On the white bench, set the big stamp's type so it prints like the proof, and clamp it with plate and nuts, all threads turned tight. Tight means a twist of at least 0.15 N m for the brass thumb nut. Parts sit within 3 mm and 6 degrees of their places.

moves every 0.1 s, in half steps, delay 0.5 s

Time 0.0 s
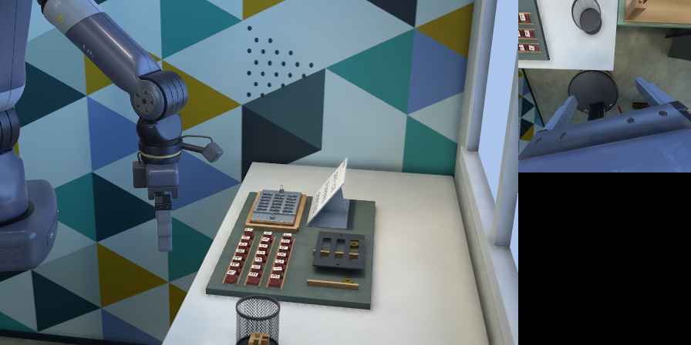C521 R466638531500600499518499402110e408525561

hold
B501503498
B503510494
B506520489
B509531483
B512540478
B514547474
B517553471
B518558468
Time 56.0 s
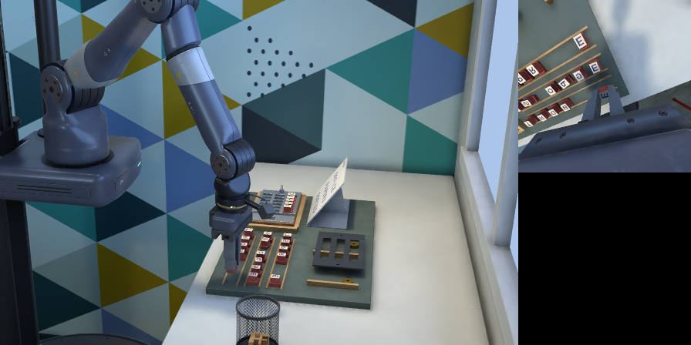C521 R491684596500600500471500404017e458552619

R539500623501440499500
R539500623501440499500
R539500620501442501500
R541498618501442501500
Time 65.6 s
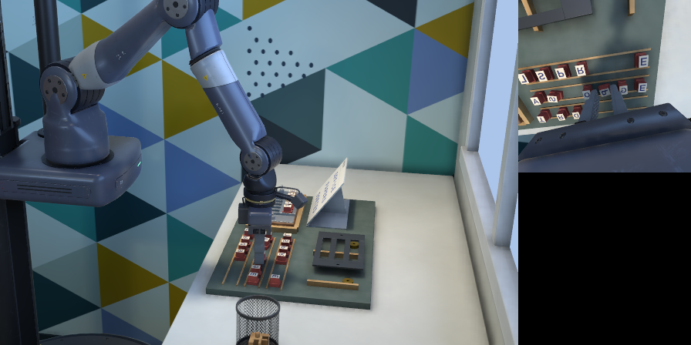C521 R504690609500600500501500400024e467558627

hold
hold
hold
hold
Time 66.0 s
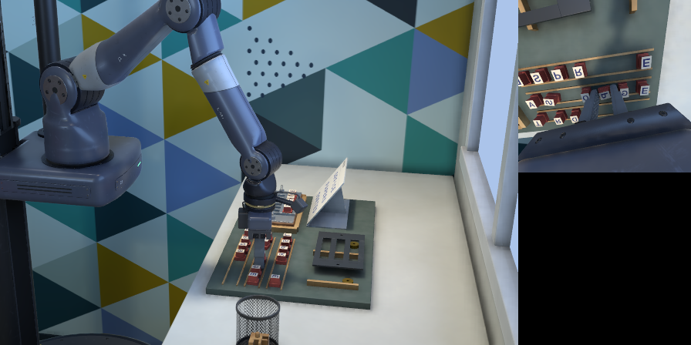C521 R504692609500600500501500400024e468559627

hold
R497480500
R499458504500504500500
R502438518500526500500
R506430542500550500500
R511448581500574500500
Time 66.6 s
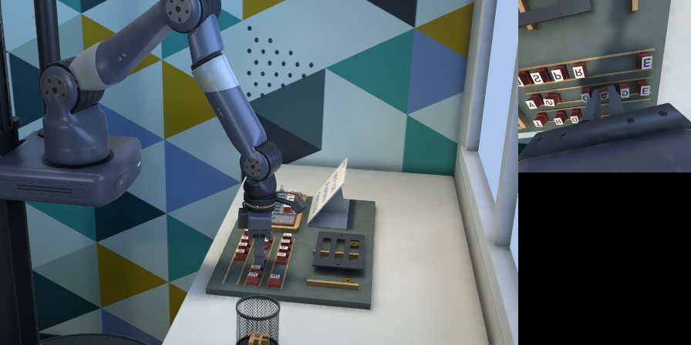C521 R504692609500600500501500400017e468559627

R514474612500590500500
R515490627501596501500
R515498627501596501500
R517500629500598500500
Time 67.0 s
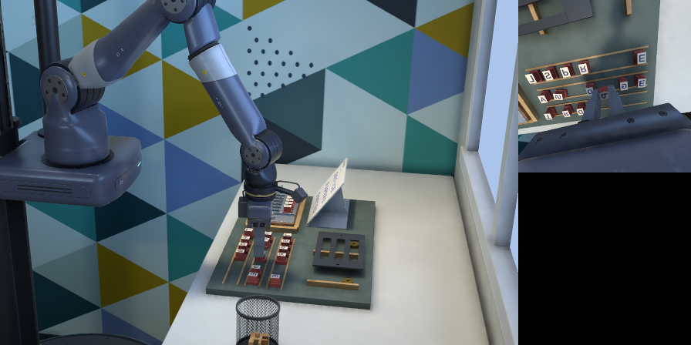C521 R505684611500600500493500400017e465553629

R517500626501598499500
R514500612501588499500
R511504595500576500500
R506512565500556500500
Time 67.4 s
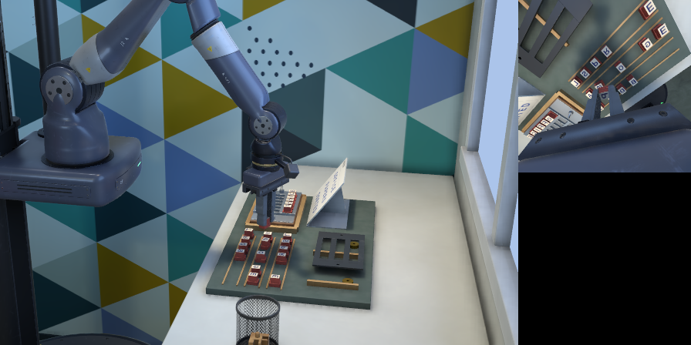C521 R508677633500600499436500423017e464547644

R505520535501536499500
R502520513501520499500
R500516503
R499510499
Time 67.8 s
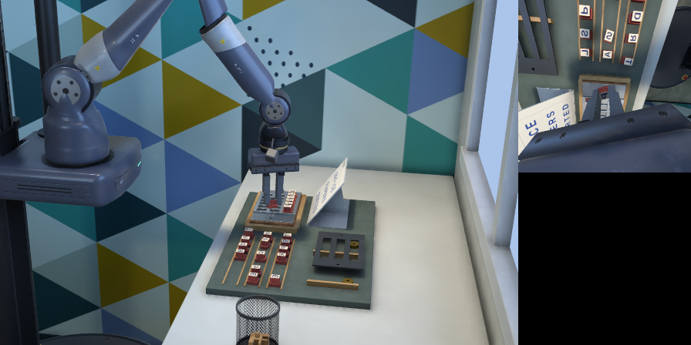C521 R512677660500600499401500484017e466547660

R499506499
hold
R499500499
hold
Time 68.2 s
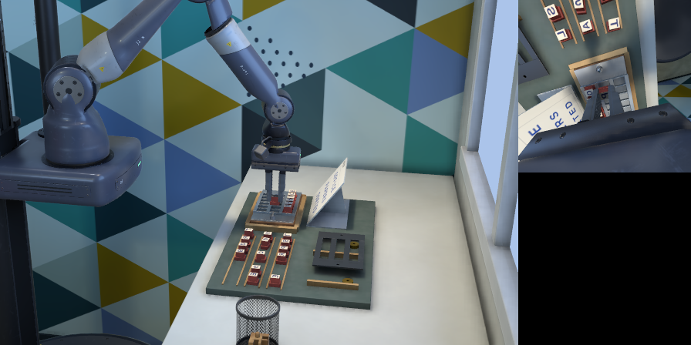C521 R513681670500600500401500514017e468551666

hold
hold
hold
hold
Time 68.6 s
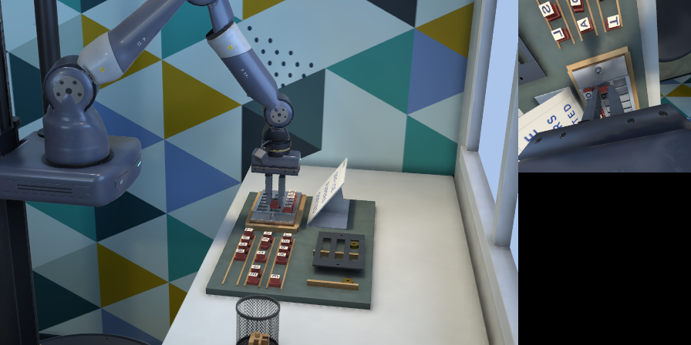C521 R513683670500600500401500514017e469552666

R499502499
R497506497503498500500
R497506497
hold
R499502499
R499502499
R499502499
R499504499
R499506499
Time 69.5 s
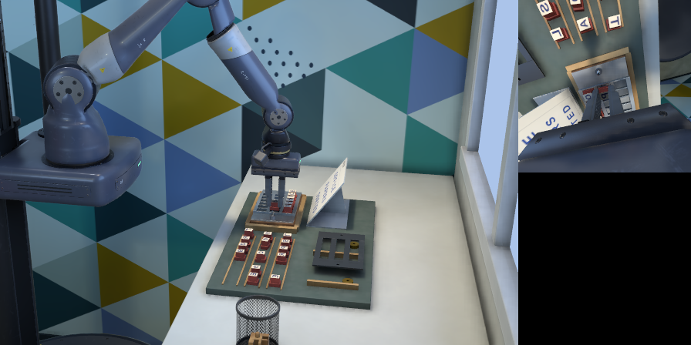C521 R513684670500600501401500513017e470553665

R499504499
R499502499
R499502499
hold
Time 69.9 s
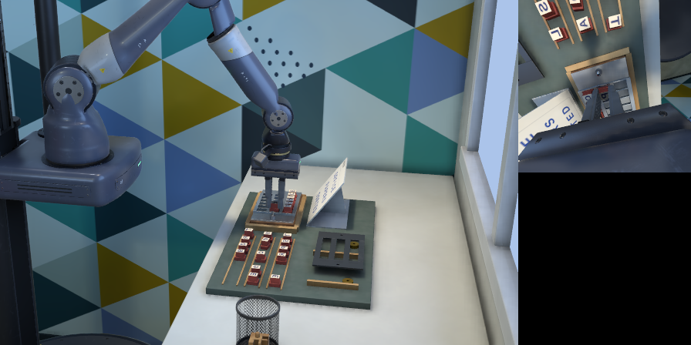C521 R513685669500600501401500513017e471553665

hold
R497500500500500500510
R497500500500500500504
hold
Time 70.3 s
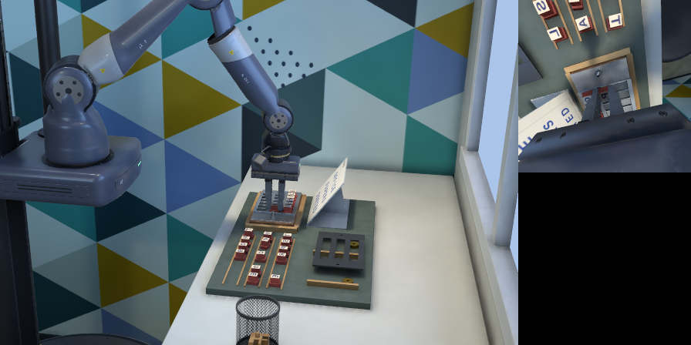C521 R513686669500600501401500513017e471554665

hold
R499496499
R499482499
R499468496500500500505
R495456473
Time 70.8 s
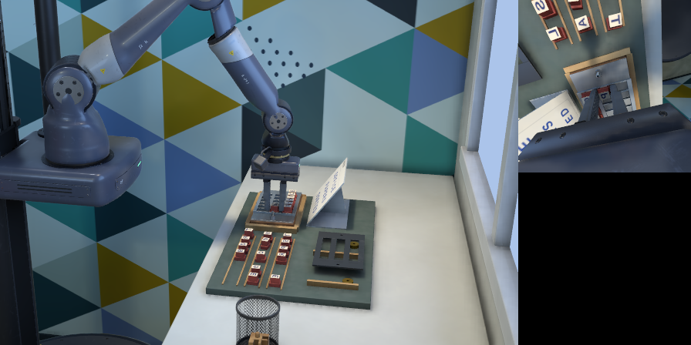C521 R513686669500600501401500514021e471554666

R491456444
R486472411500502500500
R483496397
R483518408
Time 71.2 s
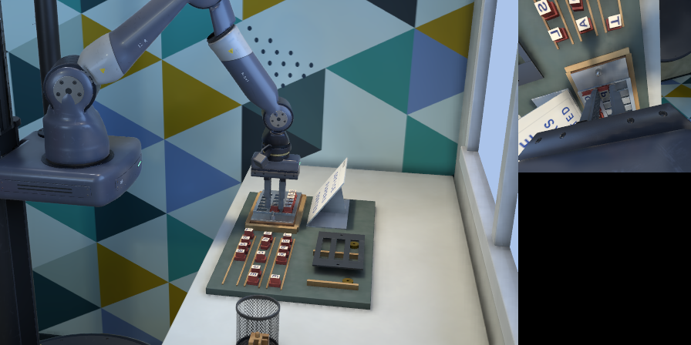C521 R513684669500600501401500513021e471553665

R488532432
R494536460
R497530483
R497520497
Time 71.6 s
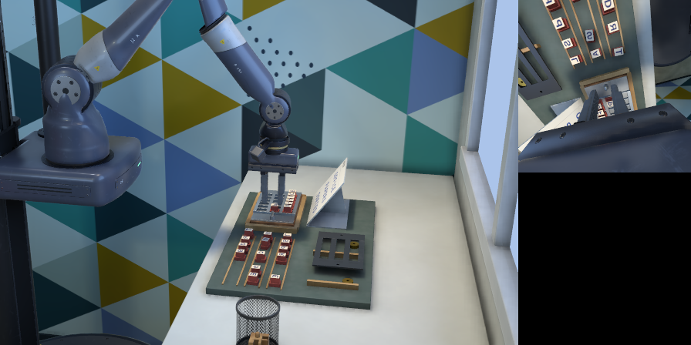C521 R511677655500600501401500514026e466547658

R499512501499502499500
R499508501
R499504499
R499502499
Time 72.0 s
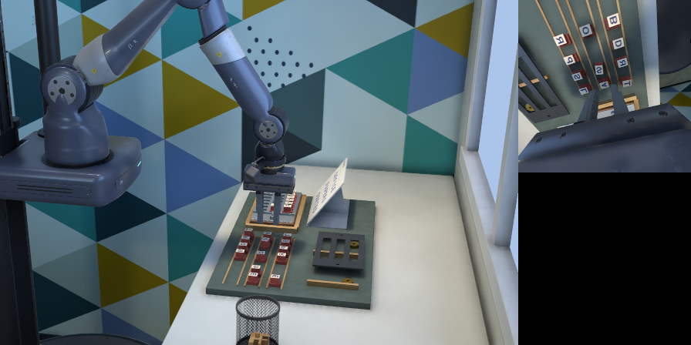C521 R509684642500600501401499514026e468551649

hold
hold
hold
hold
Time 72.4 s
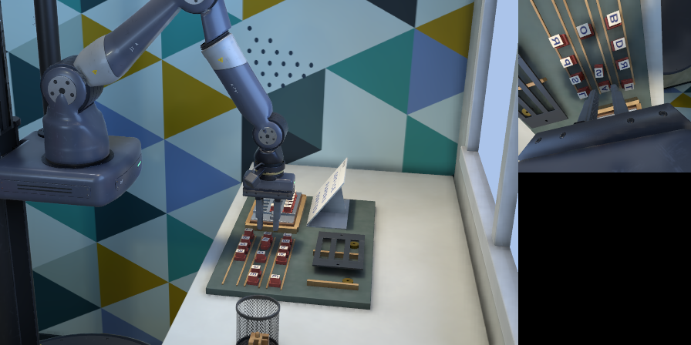C521 R509687642500600500401500515026e470553648

R497508500500498500500
R499516499
R499520499
R499518499
R499512499
R499506499
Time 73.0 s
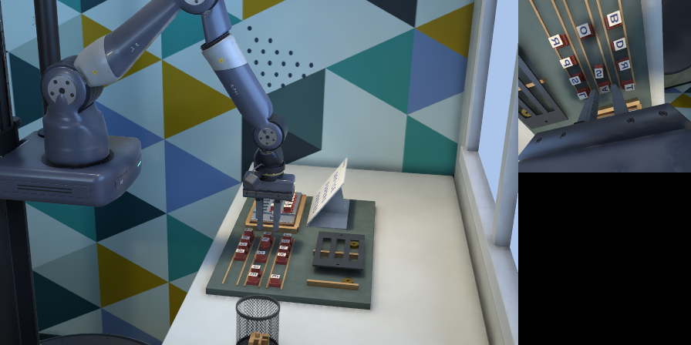C521 R509687642500600500401500515026e470553648

hold
hold
R497498500500500500486
hold
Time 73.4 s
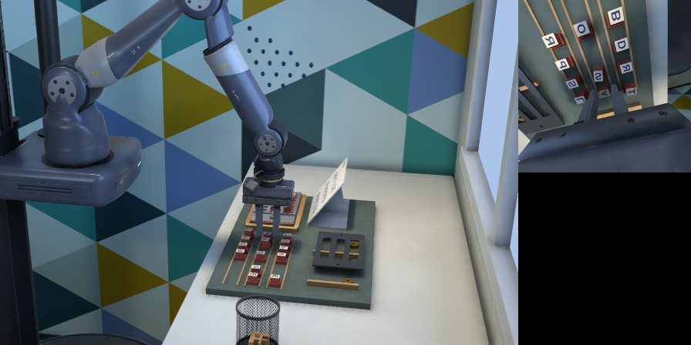C521 R509691642500600500401500514026e473556648

hold
hold
hold
hold
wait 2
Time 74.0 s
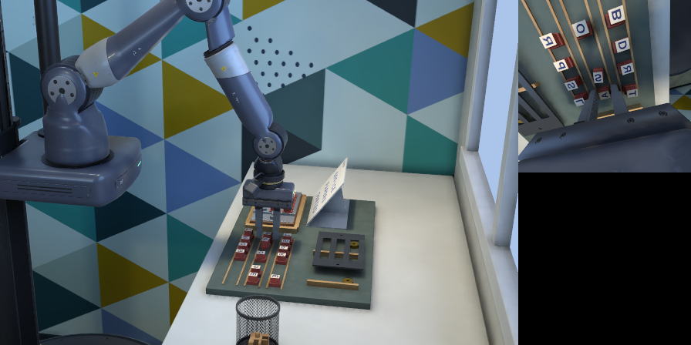C521 R509692642500600500401500514026e473557648

R500482500
R500462503
R502440521
R505428544
R509446579
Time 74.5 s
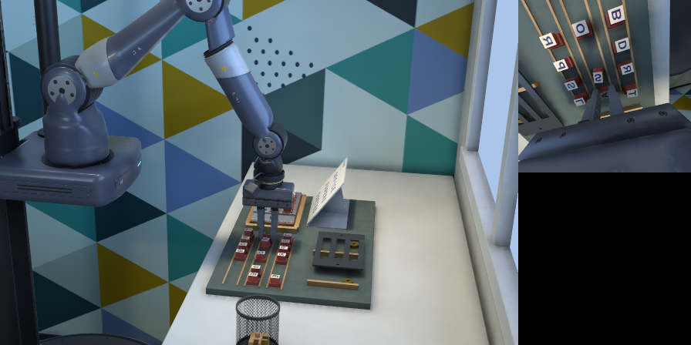C521 R509692642500600500401500514017e473557648

R514474606
R515494610
R512502596
R508514566
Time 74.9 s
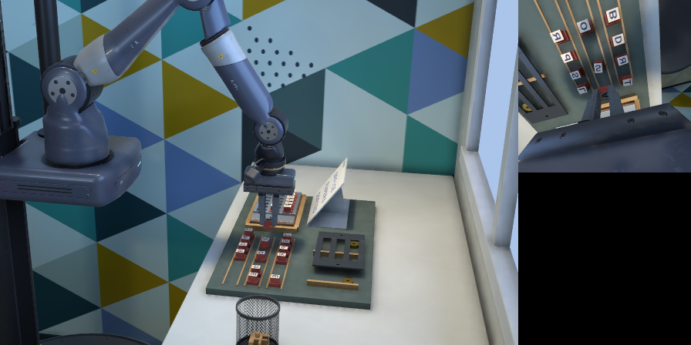C521 R509682645500600500401500514017e469552650

R503522534
R502520513
R499514504
R499508499
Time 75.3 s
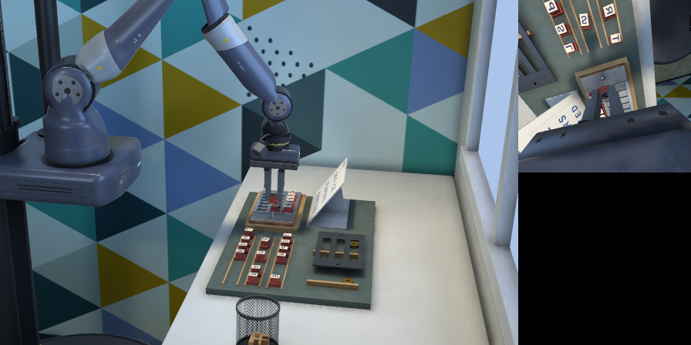C521 R513677667500600500401500514017e466548662

R499506499
hold
hold
hold
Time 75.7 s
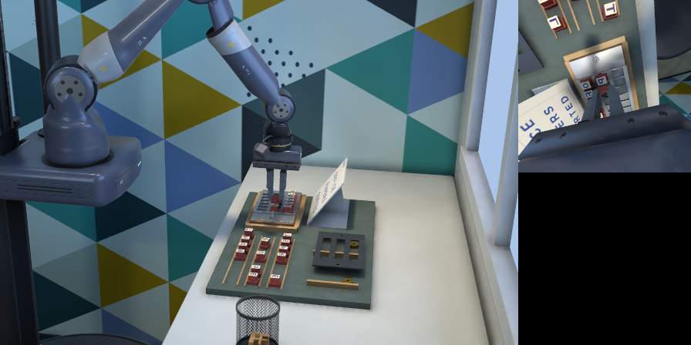C521 R514681674500600500401500514017e469551668

R497500497
hold
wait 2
R499500499
R499504499501498499500
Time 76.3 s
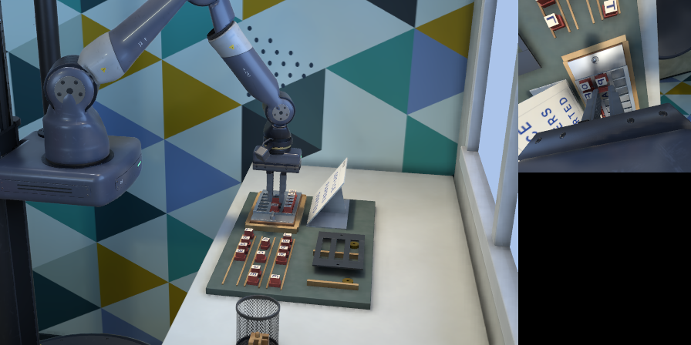C521 R514683675500600500401500514017e470552669

R499506499503498500500
R497506497
R499506499
R497506500
R497506500
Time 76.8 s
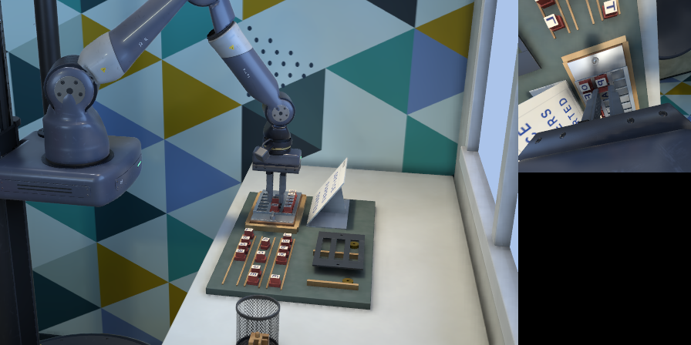C521 R514683674500600500401500514017e470552669

R499504499
R499502499
R499502499
hold
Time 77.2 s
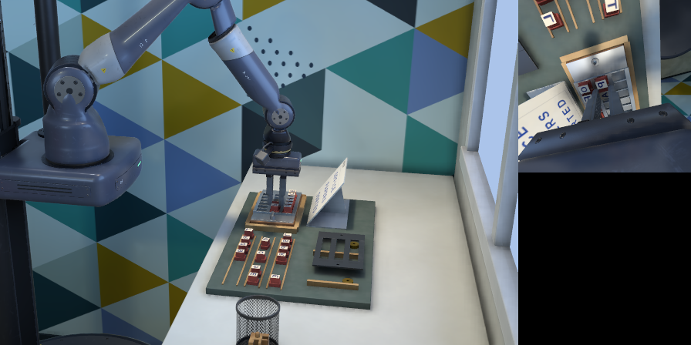C521 R514685674500600501401500513017e471554668

hold
R499498499
hold
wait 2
R499500499500500500510
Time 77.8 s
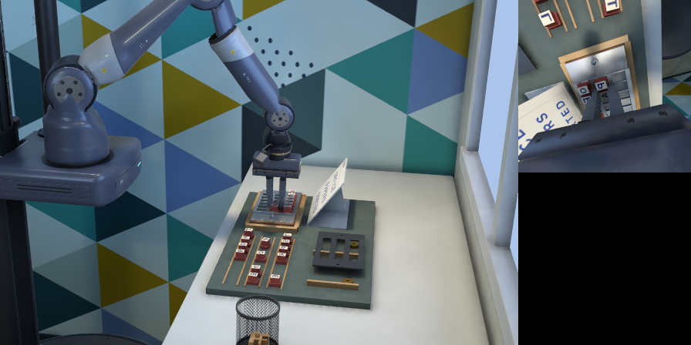C521 R514686674500600501401500513017e471554668

R499500499500500500504
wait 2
R499492499
R497476500
R498462487500500500505
R502456452
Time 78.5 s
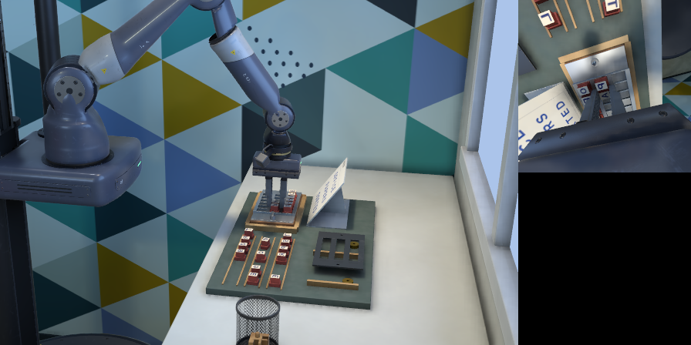C521 R514686674500600501401500514021e471555668

R506462416
R509480391
R510494378499500499500
R511500371
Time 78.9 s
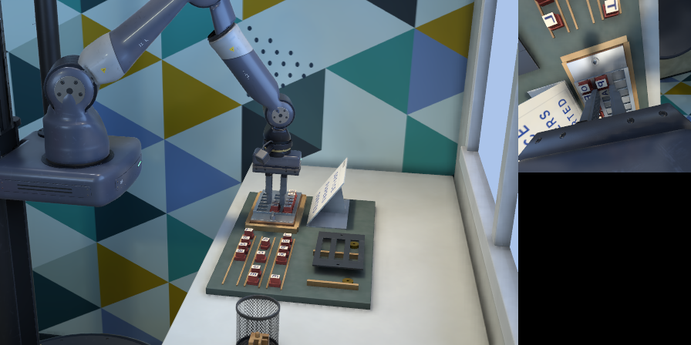C521 R513683674500600501401500513021e470553668

R510504375
R507516387497502500500
R505526409
R504534448
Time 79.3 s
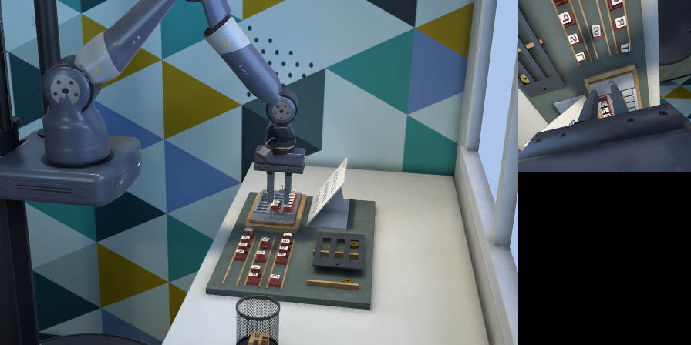C521 R515677655500600501401500514026e467549658

R501534476
R500526492
R499514499
R499508501
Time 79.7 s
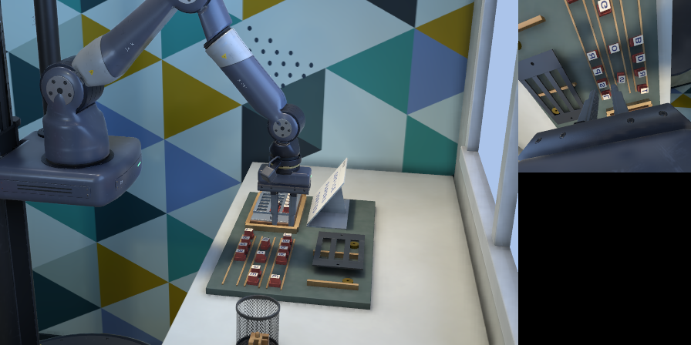C521 R517679629500600500401500514026e468552643

R499504501
hold
R499500501
hold
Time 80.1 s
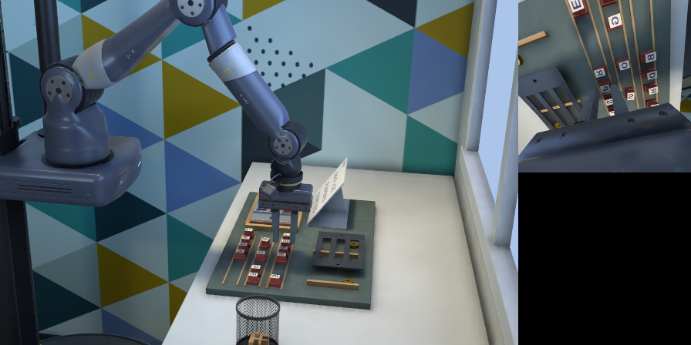C521 R518686624500600500401500514026e471558638

hold
hold
R497508500
R497516500
R497520500
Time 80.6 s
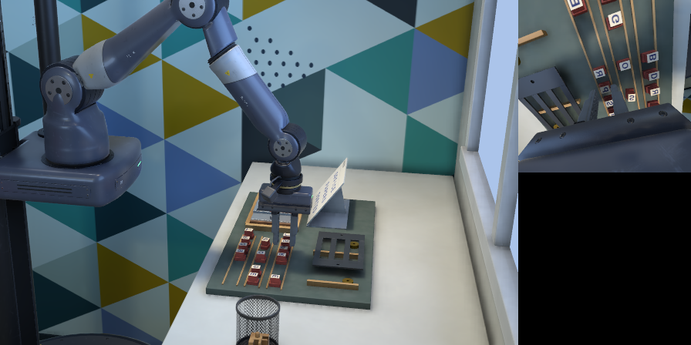C521 R518687624500600500401500514026e472559638

R497518500
R499512499
R499506499
hold
hold
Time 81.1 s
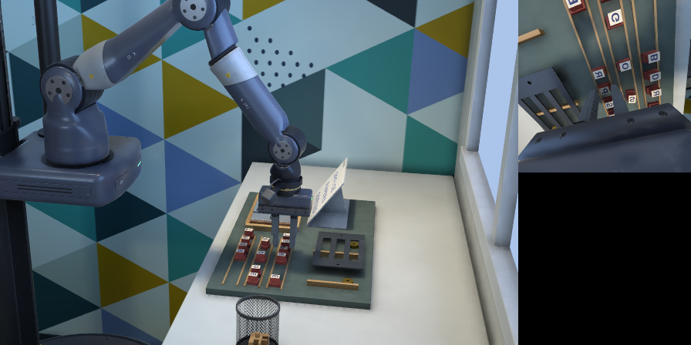C521 R518689624500600500401500514026e473560638

R499498501500500500486
hold
hold
hold
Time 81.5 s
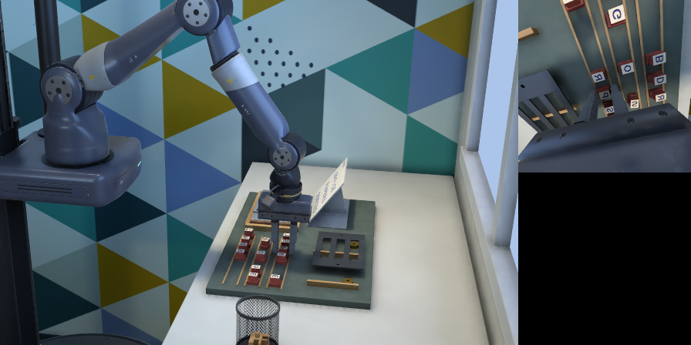C521 R518692624500600500401500514026e474562637

hold
hold
R497482500
R497462500500496500500
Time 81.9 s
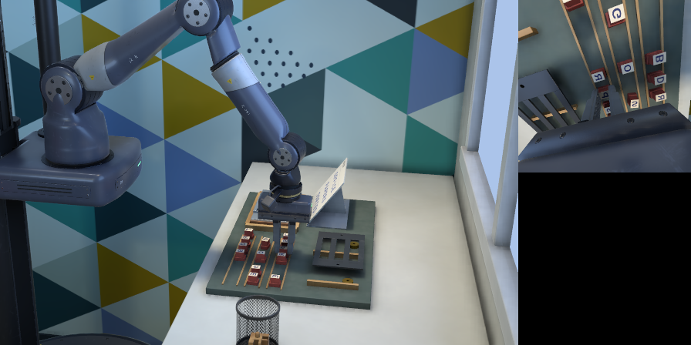C521 R518692624500600500401500514017e474562637

R499444507500468500500
R499440518500438500500
R496450538500416500500
R494466555501402499500
R492482565501398501500
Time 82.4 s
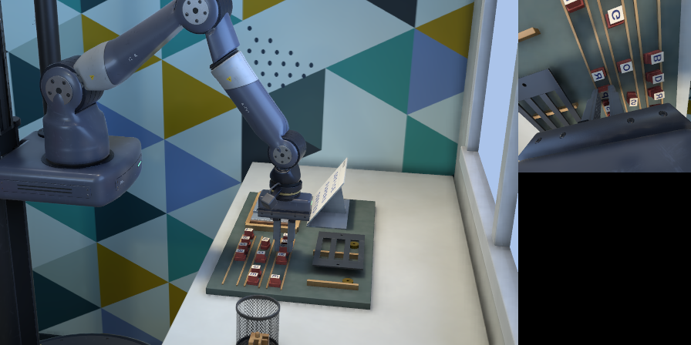C521 R518689624500600500401500514017e474561637

R495492568501396501500
R494498569500396500500
R492498568501396499500
R492498568501396499500
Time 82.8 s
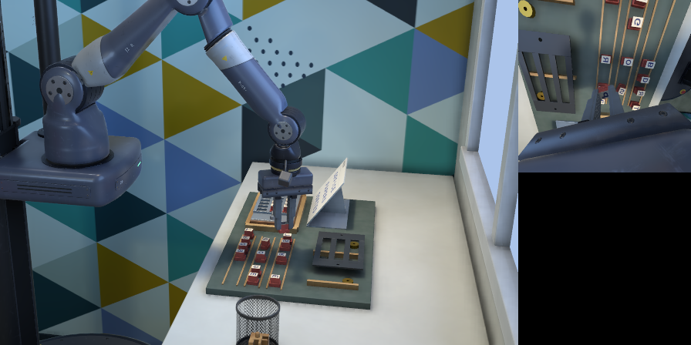C521 R517678630500600500406500465017e469553641

R495498568501396499500
R495498568500394500500
R494498567500396500500
R494500567501398501500
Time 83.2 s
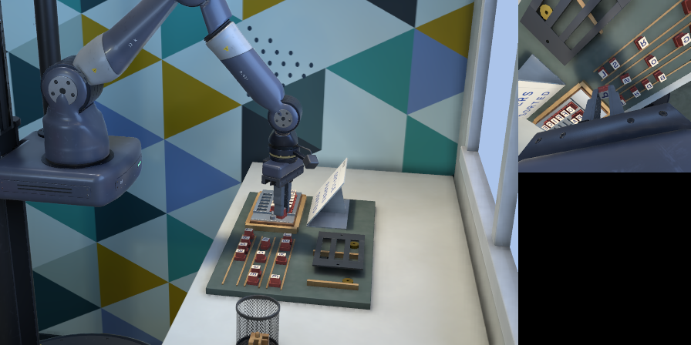C521 R516677645500600499459499409017e468550650

R494500567501398501500
R494502564501400499500
R495506557501408499500
R496514538500430500500
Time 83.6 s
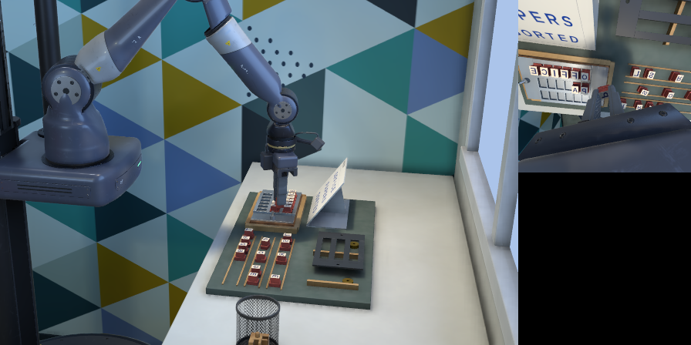C521 R515677661500600499537499407017e467549659

R496520518500456500500
R497518506501478499500
R500512500
R499508499
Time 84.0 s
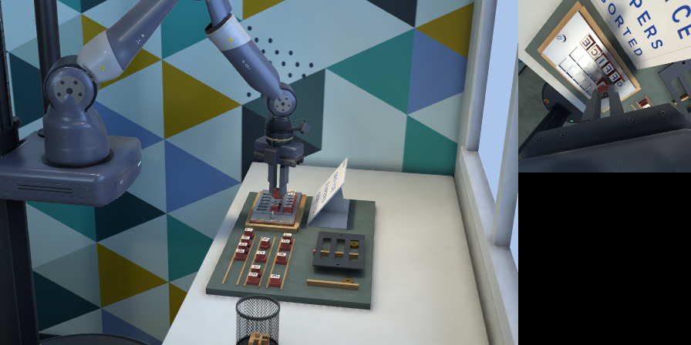C521 R514677675500600500590500457017e467549668

R497506497
hold
R499500499
hold
